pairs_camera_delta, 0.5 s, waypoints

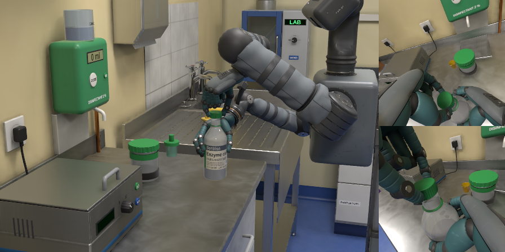R 77 66 1505, 3 80 -60, -100 1 -5, 57, tips 15 12 124, 21 83 125, 4 85 125, -12 85 122, -28 81 110. L 77 -40 1479, -4 91 41, 98 -6 21, 16, tips 16 -26 124, 17 -69 126, 6 -45 63, -10 -43 56, -22 -42 51. Camera 568, -1 -97 -26

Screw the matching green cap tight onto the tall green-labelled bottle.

R: position x=+0 y=-1 z=+0 rotation rx=+0.1 ry=+0.0 rz=+0.0 grip=-15 thumb thumb_x=+1 thumb_y=+21 thumb_z=-3 index index_x=-1 index_y=-11 index_z=-1 middle middle_x=+0 middle_y=-9 middle_z=-1 ring ring_x=+0 ring_y=-4 ring_z=-1 | L: position x=+0 y=+17 z=+4 rotation rx=+0.1 ry=+0.0 rz=+0.0 grip=-15 thumb thumb_x=+2 thumb_y=-21 thumb_z=-6 index index_x=+2 index_y=+21 index_z=-6 middle middle_x=+0 middle_y=+0 middle_z=+0 ring ring_x=+0 ring_y=+0 ring_z=+0 little little_x=+1 little_y=+0 little_z=+0
